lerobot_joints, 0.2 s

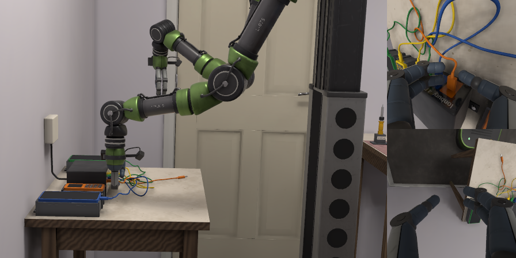R joints 29 9 113 -23 -101 -138, 443 -452 1082, -3 17 -99, -17 97 17, 40, tips 0 -29 145, 12 28 147, -12 28 147. L joints -13 20 59 -6 -80 -78, 557 42 858, -2 -56 -83, 3 83 -56, 20, tips 0 19 130, 12 -18 131, -12 -18 131. Torso joints 788. Base. Camera 393 1846 1347, -4 -98 -17, -100 3 3
{"right_j1.pos": 29.4, "right_j2.pos": 9.1, "right_j3.pos": 113.1, "right_j4.pos": -23.1, "right_j5.pos": -100.8, "right_j6.pos": -138.2, "right_grip.pos": 32, "right_thumb_x.pos": 0.0, "right_thumb_y.pos": -29.1, "right_thumb_z.pos": 145.3, "right_index_x.pos": 11.5, "right_index_y.pos": 28.0, "right_index_z.pos": 146.9, "right_middle_x.pos": -11.5, "right_middle_y.pos": 27.9, "right_middle_z.pos": 146.7, "left_j1.pos": -13.1, "left_j2.pos": 19.5, "left_j3.pos": 59.0, "left_j4.pos": -5.9, "left_j5.pos": -79.5, "left_j6.pos": -77.6, "left_grip.pos": 16, "left_thumb_x.pos": 0.0, "left_thumb_y.pos": 19.2, "left_thumb_z.pos": 129.8, "left_index_x.pos": 11.5, "left_index_y.pos": -18.0, "left_index_z.pos": 130.8, "left_middle_x.pos": -11.5, "left_middle_y.pos": -18.0, "left_middle_z.pos": 130.7, "t1.pos": 787.5, "forward.pos": 0.0, "left.pos": 0.0, "turn_left.pos": 0.0}

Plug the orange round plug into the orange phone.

{"right_j1.pos": 29.4, "right_j2.pos": 9.1, "right_j3.pos": 113.1, "right_j4.pos": -23.1, "right_j5.pos": -100.8, "right_j6.pos": -138.2, "right_grip.pos": 32, "right_thumb_x.pos": 0.0, "right_thumb_y.pos": -29.4, "right_thumb_z.pos": 145.2, "right_index_x.pos": 11.5, "right_index_y.pos": 28.1, "right_index_z.pos": 146.9, "right_middle_x.pos": -11.5, "right_middle_y.pos": 28.0, "right_middle_z.pos": 146.6, "left_j1.pos": -12.1, "left_j2.pos": 16.8, "left_j3.pos": 66.0, "left_j4.pos": -5.8, "left_j5.pos": -83.7, "left_j6.pos": -79.0, "left_grip.pos": 16, "left_thumb_x.pos": 0.0, "left_thumb_y.pos": 19.5, "left_thumb_z.pos": 129.6, "left_index_x.pos": 11.5, "left_index_y.pos": -17.8, "left_index_z.pos": 130.6, "left_middle_x.pos": -11.5, "left_middle_y.pos": -17.6, "left_middle_z.pos": 130.6, "t1.pos": 787.5, "forward.pos": -0.1, "left.pos": 0.0, "turn_left.pos": 0.0}
